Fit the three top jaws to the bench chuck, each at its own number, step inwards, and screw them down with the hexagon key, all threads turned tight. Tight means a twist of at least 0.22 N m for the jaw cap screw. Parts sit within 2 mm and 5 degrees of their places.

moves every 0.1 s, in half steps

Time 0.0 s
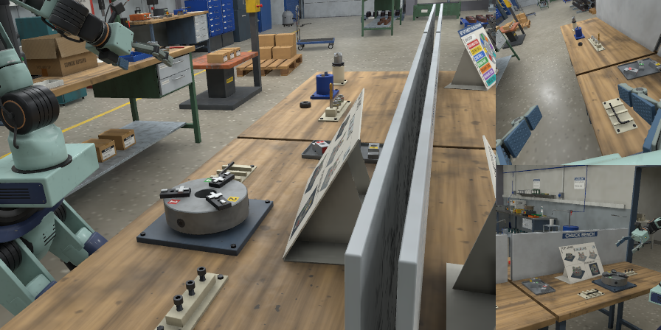C520 R430543578540552576590494457138e325478557

hold
B500501500
B501504500
B502509500
B503513500
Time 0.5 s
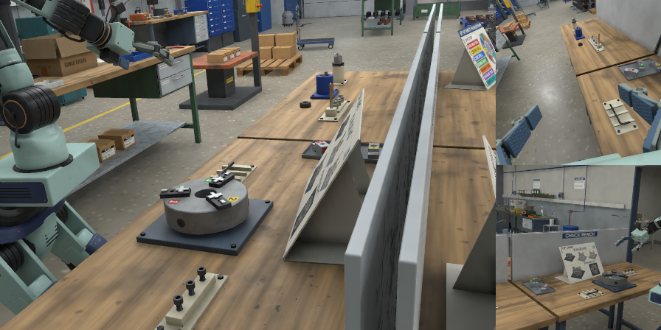C520 R431543580540552576590494457138e326478559

B504517500
B504520500
B505524501
B506527501
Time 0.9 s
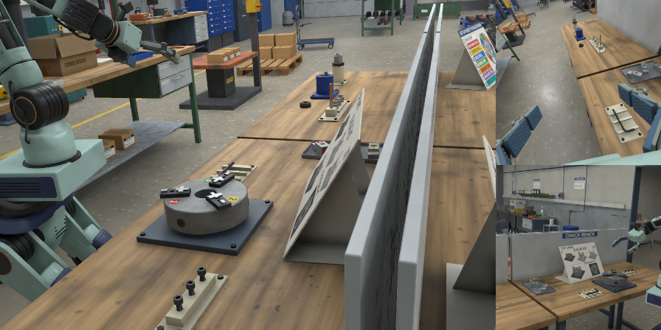C520 R434543588540552576590494457138e329478567

B507530500
B507533500
B507534500
B508536501
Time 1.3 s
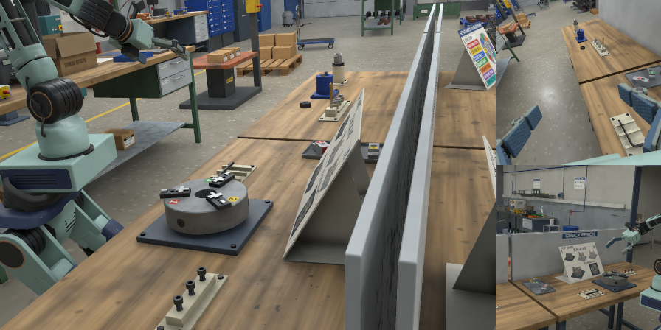C520 R439543602540552576590494457138e334478581

B509537501
B509538500
B508538500
B508537501
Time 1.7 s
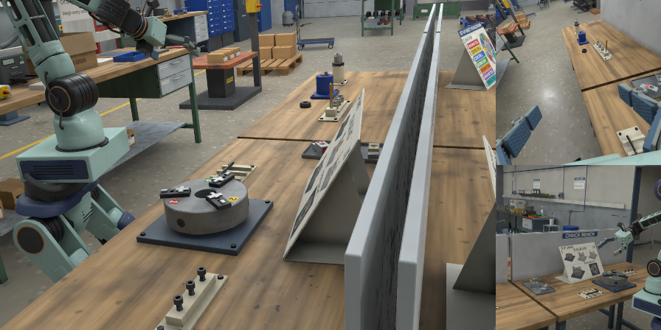C520 R445543618540552576590494457138e340478596

B508537501
B508536500
B507533500
B507530500
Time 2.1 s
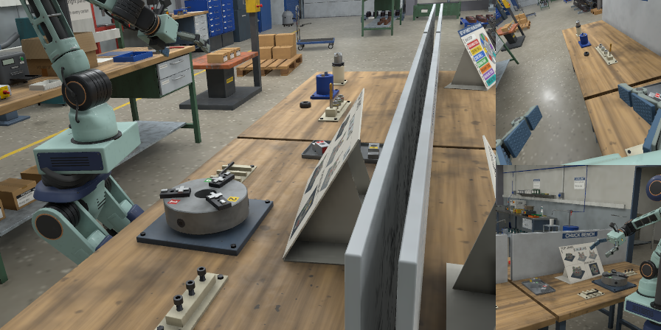C520 R450543633539552576590494457138e345478611

B506528500
B505526501
B505522501
B504519500
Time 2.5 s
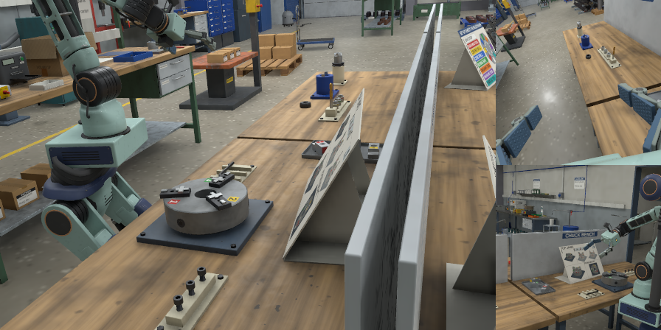C520 R454543644539552576590494457138e349478622

B503515500
B502511500
B502506500
hold
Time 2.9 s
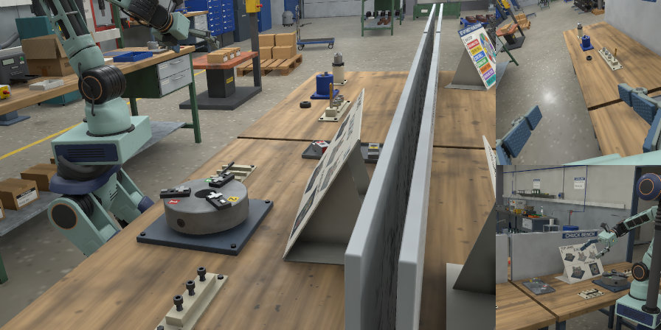C520 R456543649539552576590494457138e351478627

hold
hold
hold
hold
hold
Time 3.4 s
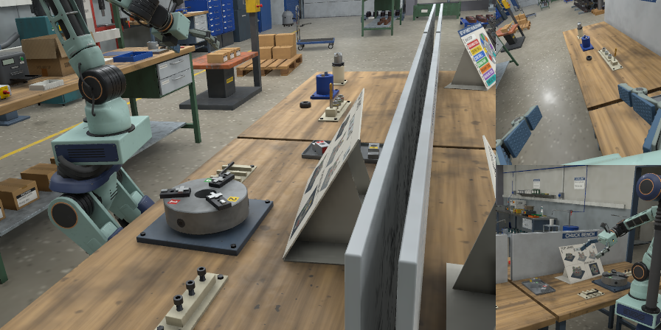C520 R456543649539552576590494457138e351478627

Re493500483
Re489502474
R500500500500500500460e491502475
R504510493488488496460e512494477
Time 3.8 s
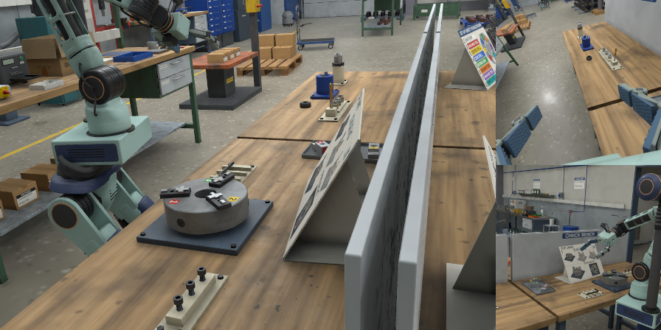C520 R456543649539552576590494457137e350478623

R505524482472470490460e534484466
R509538473459450483460e562476460
R514546464452434479460
R520552457449426480460
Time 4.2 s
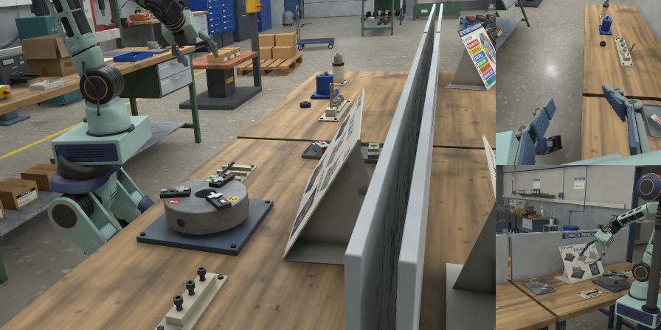C520 R457549644524566571597478488094e363473616

R526550450449422480464e598484481
R531548444454418480500
R540548440456414484500
R549544440459416488500
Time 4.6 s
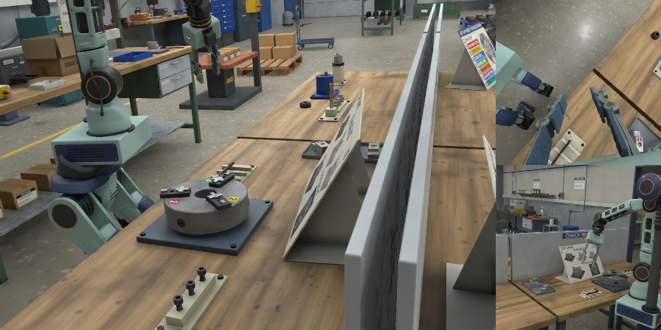C520 R465562631495589546574473561050e386471614

R558540440463412490500
R566540442465410493500
R576540445466408496500
R584538451467410499500
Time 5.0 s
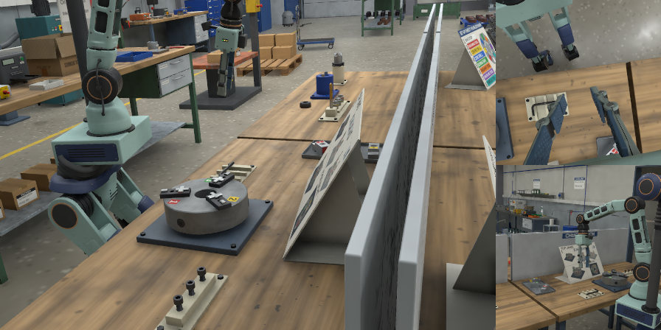C520 R479571619480597512515491598050e409474617

R594536454468408501500
R603538463468408506500
R609538473469408508500
R612540489467410512500
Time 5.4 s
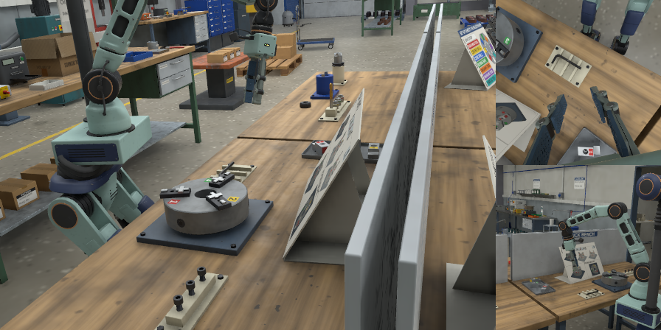C520 R500580611480595475448511585050e431484622

R620544499465408515500
R623550515466412518500
R623554528465414520500
R613558543466420518500
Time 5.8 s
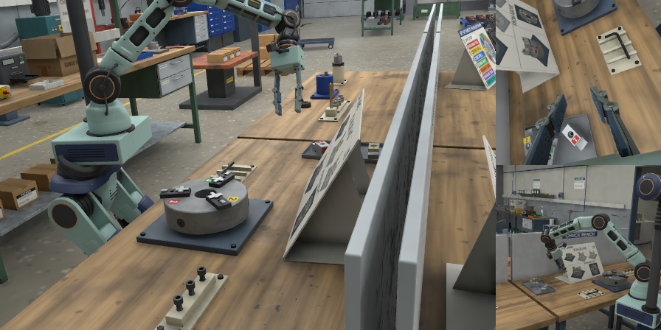C520 R527591613495582443405514529050e450502633

R599558552467430516500
R582554554470442514500
R564552551476454512500
R544550537483468507500
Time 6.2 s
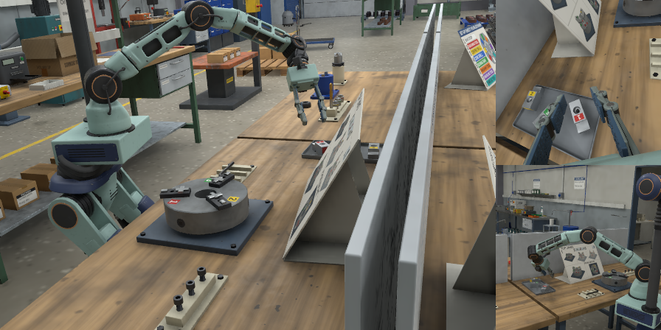C520 R543601622512570429401504487050e459520645

R527548517491480504500
R514534503
R505518498
R499506497
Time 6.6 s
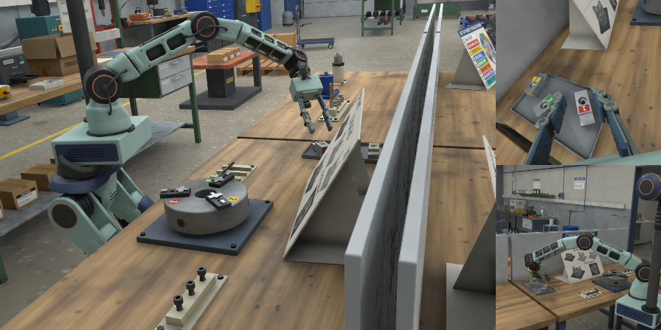C520 R549610626519566427403499474050e461527648

hold
R500500500
hold
R500502500
R502524496500498500500
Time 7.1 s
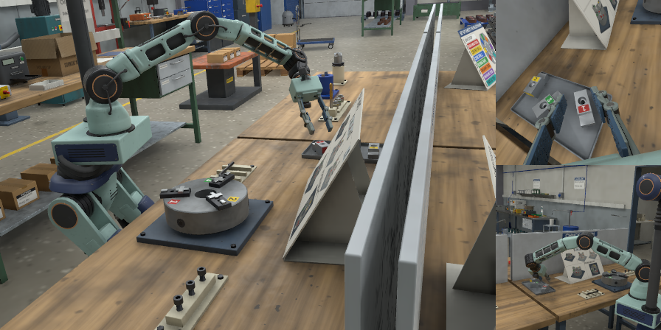C520 R549611626519566427403500474050e461526648

R502554492
R502566488
R505558487502498501500
R503538490
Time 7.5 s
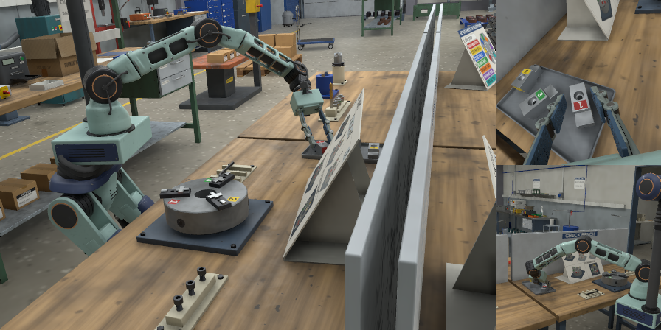C520 R549623623520566428404499473050e463532648

R502520496
R501506498
hold
hold
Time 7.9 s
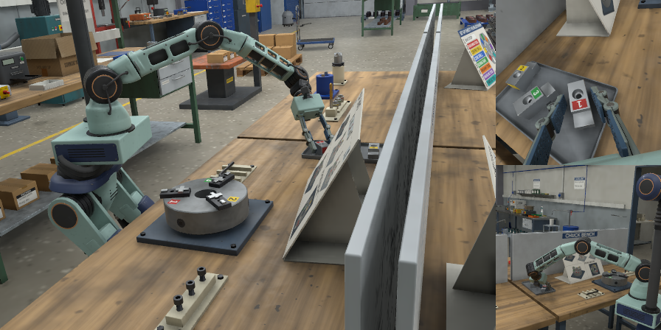C520 R549625622520566428404499473050e464534647

R500500500500500500460
R500500500500500500460
R500500500500500500460
R499500502500500500460
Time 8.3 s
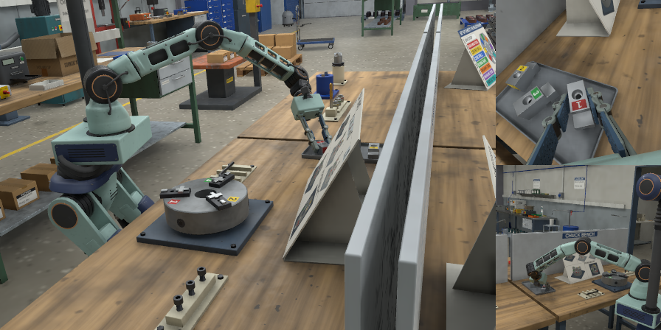C520 R549625622520566428404499473034e464534647

hold
hold
R500500500
hold
hold
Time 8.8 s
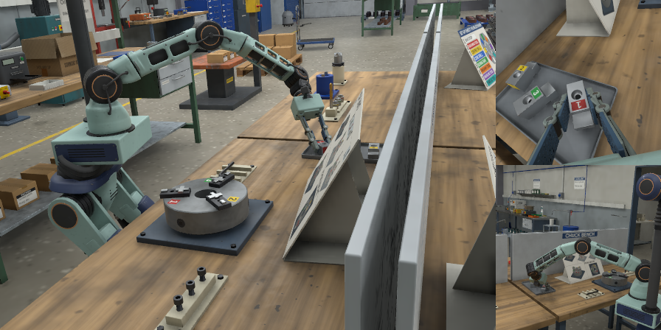C520 R549625622520566428404499473032e464534647

R500486500
R498472499
R491460491503504499500
R480456478505510498500
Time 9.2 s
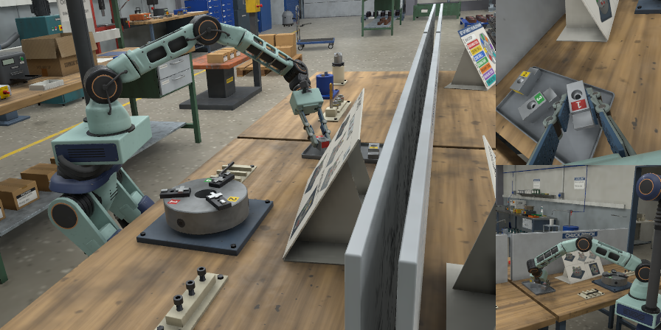C520 R548619621519567429403500475032e463529647

R467444460511516497500
R453434448515522497500
R445430442517526498500
R443430436517528498500
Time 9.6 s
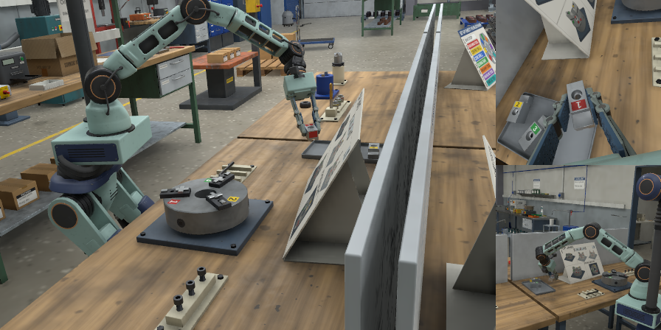C520 R538605610510575434401505491032e457513638

R440438433517532498500
R433446429516534499500
R431458425514536498500
R430466423513538500500
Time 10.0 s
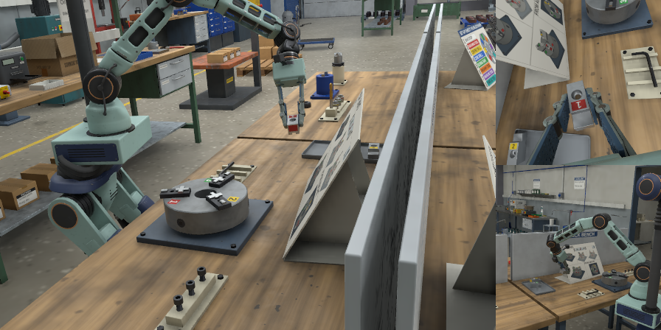C520 R524595595496582443402507517032e449499626

R427474419512540502500
R424482420512540502500
R424490420512540502500
R426496421509540505500
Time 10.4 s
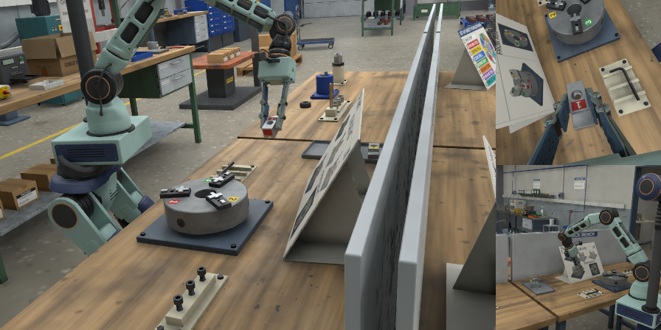C520 R508591577479587455411503546032e443493616

R425498418506542505500
R425500418505542507500
R426498421504540509500
R426500421502542510500
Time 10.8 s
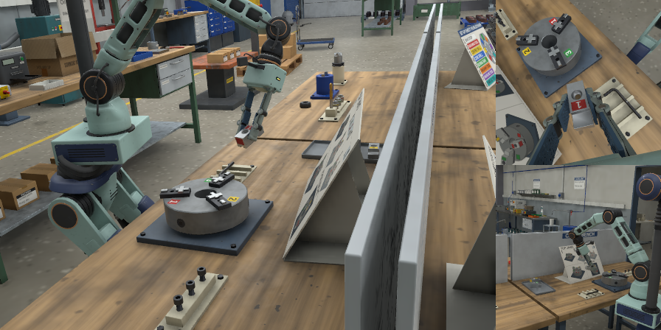C520 R492591559462587467430496571032e442492607

R426500421500542509500
R426502421499540511500
R424502420495538513500
R424504420494538515500
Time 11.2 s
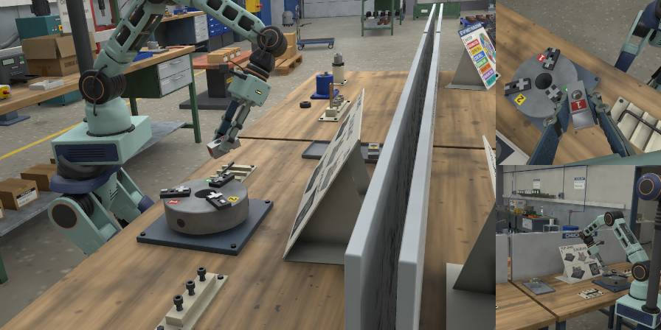C520 R475592542447582480455492589032e443495597

R427506424494538515500
R426508421492538516500
R426512421488536519500
R432514426490532520500
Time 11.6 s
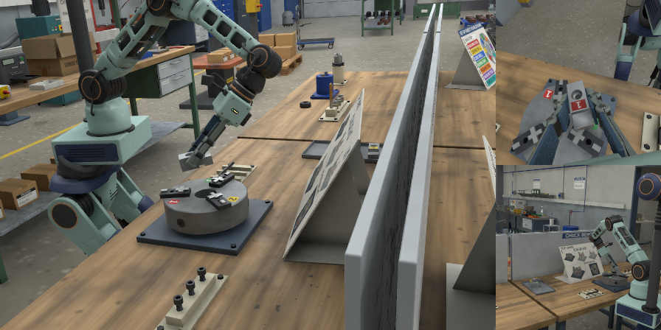C520 R459594525432573493483494598032e447504585

R439514435491528518500
R448514444490524515500
R462516460492516511500
R477520475495508506500
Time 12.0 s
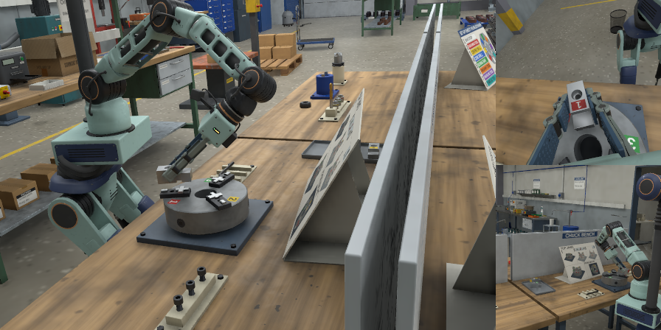C520 R450597514425566500499498600032e450514575

R489516487496504503500
R496510495
hold
hold
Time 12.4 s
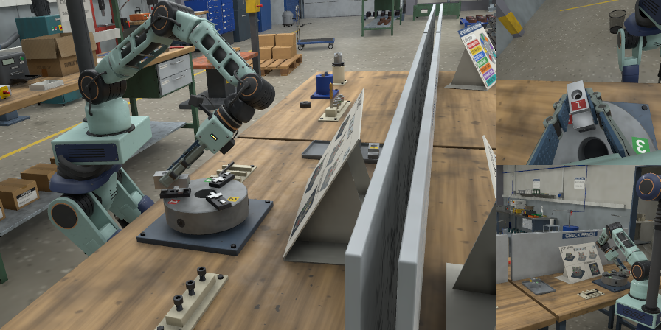C520 R448600513424565501501500600032e451517574

hold
R506502501502500501500
R511508501504500500500
R511508501506500501500
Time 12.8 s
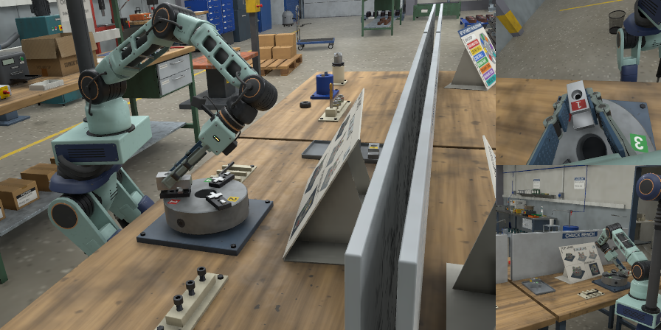C520 R450601513424565502501498600032e451518573

R506506501
R504508500
R503510499
R500508500
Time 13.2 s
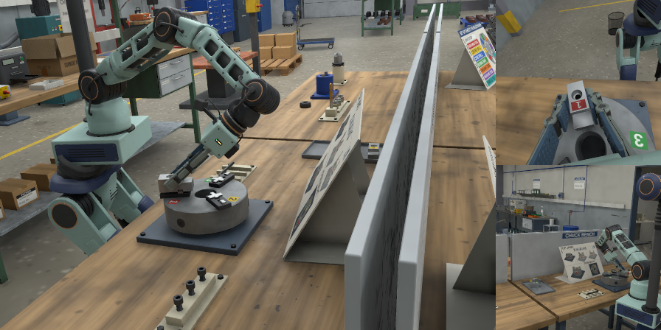C520 R450602512424565503501497600032e452520572

R500510500
hold
hold
R502504501500500500518
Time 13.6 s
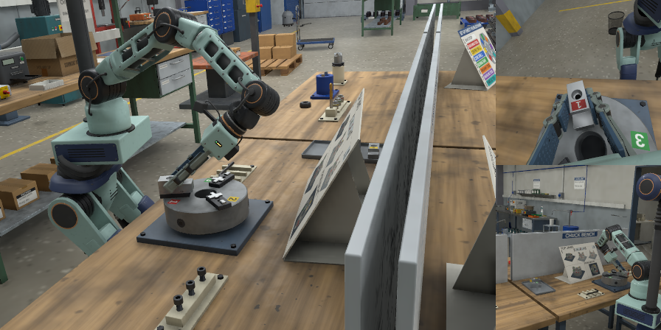C520 R450603512424565503501497600032e452521572

hold
hold
hold
hold
hold
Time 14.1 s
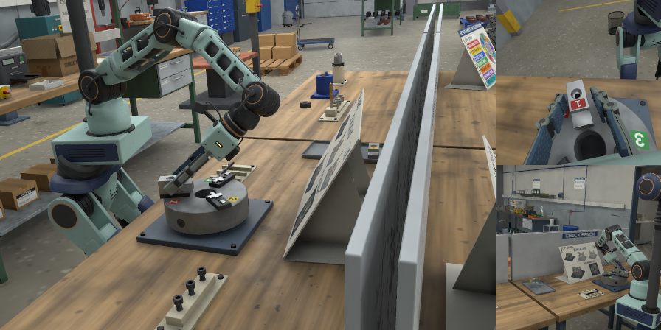C520 R451604513424565503501497600050e452521572

R514468503503498499500
R531444509506494497500
R559458531519482485500
R581488552531466475537
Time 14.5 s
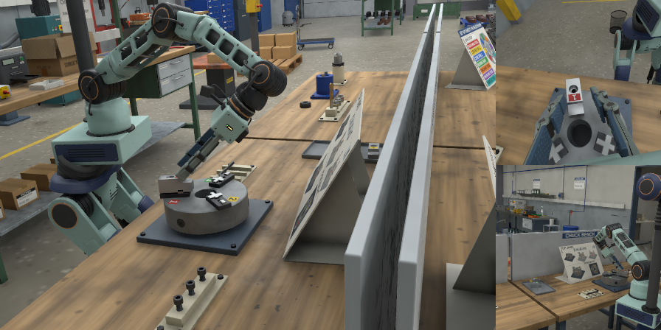C520 R460596517429571502490487599050e451518573

R593504564535456471500
R590506565533456472500
R593506564533454472500
R593506564530450473500
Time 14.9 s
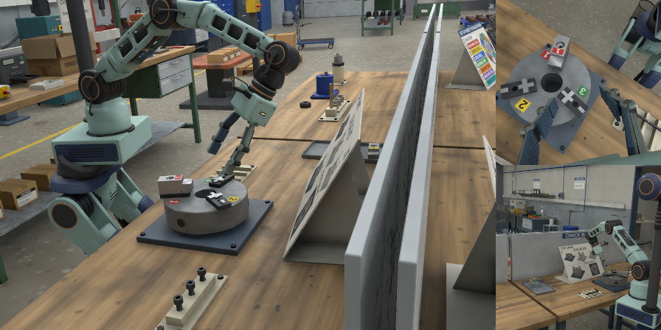C520 R480597531446584499453470583087e450511579

R593506564526448471500
R591504563524450472500
R593504564521448473500
R596504563517444473500
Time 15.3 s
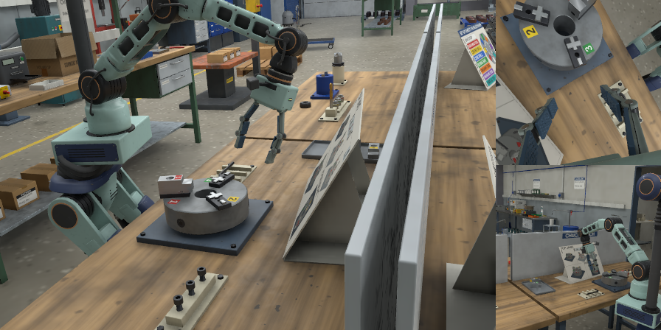C520 R501598546465594496419472552087e449507584

R593504564514444473500
R591506563512444472500
R592506562509442473500
R593504564505442473500
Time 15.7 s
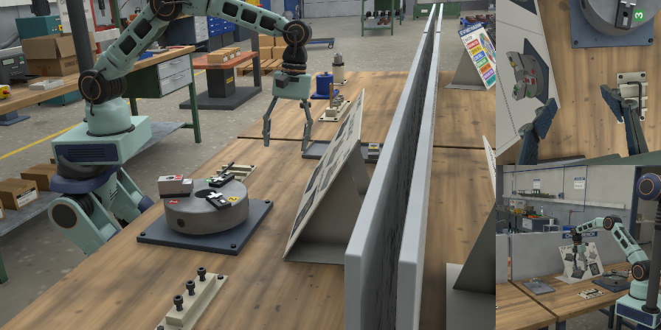C520 R518599558484599494402485515087e449505588

R593504564502442474500e505496525
R595504565500440475500e508500524
R594506562495442475500
R592508562492442476500
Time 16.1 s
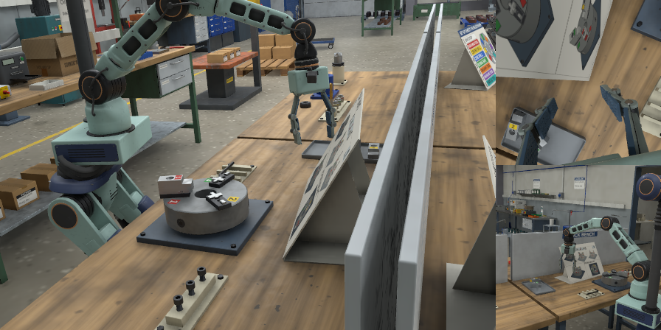C520 R541600574508599491406505466087e451505592

R591512563490442477500
R595514565485442476500
R591520563483444477500
R589524562481446476500
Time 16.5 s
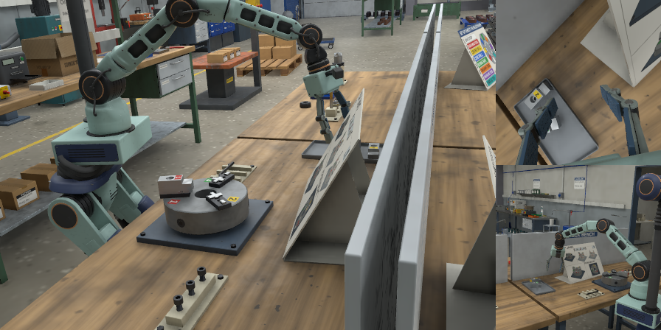C520 R561604588529595489431512428087e456509597

R590528561478448477500
R588532560475450478500
R578534554476456481500
R568532547478462482500
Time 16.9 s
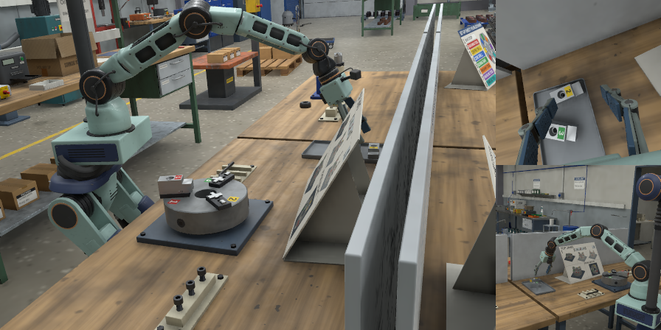C520 R579610601547587487463506407087e462518603

R551530531482472486500
R535530519489482492500
R520522506494492495500
R506512501
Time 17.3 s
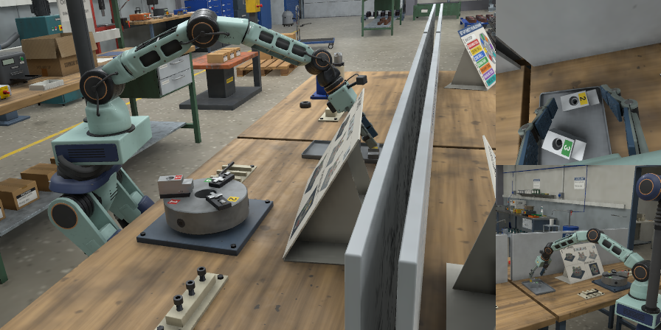C520 R585616605553584486474501403087e466525607

R501504498
hold
hold
hold
R504522500
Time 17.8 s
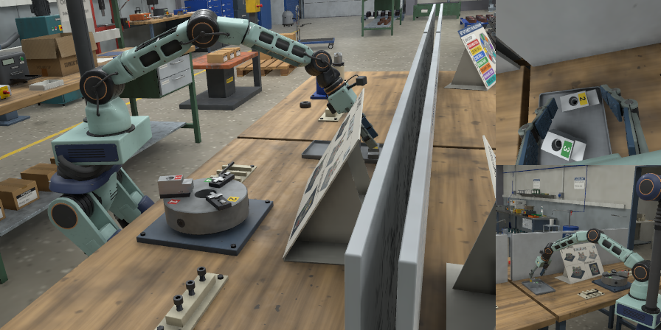C520 R586616605554583486474501403087e466525607

R509542500502500501500
R507538499
R504516497
R500504500
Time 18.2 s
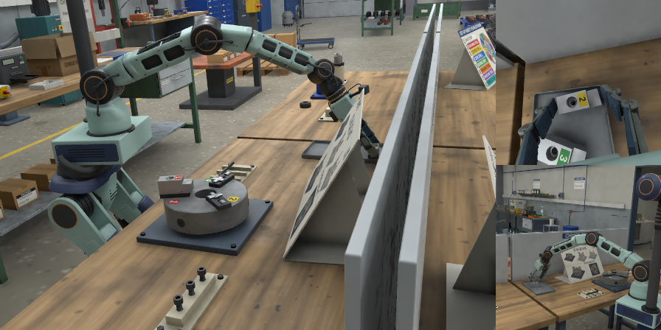C520 R587623604553584487474501403087e468530607

hold
hold
R500500500500500500460
R500500500500500500460
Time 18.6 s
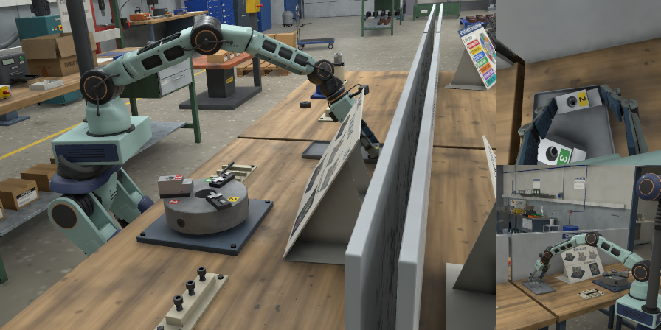C520 R587623605553583487474501403086e468530607

R500500500500500500460
R500500500500500500460
R500500500500500500490
R500500500500500500490
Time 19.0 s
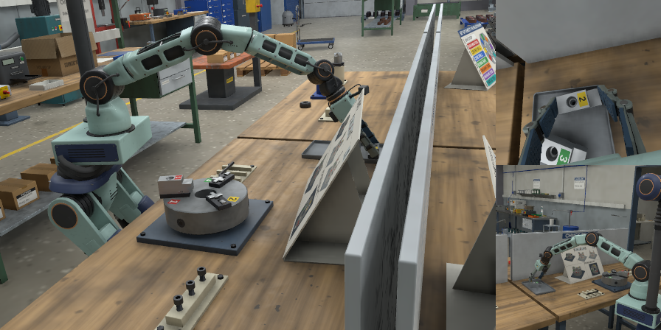C520 R587623605553583487474501403077e468530607

R500500500500500500490
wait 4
R500486500
R498472499500502500500
R491456491502506501500
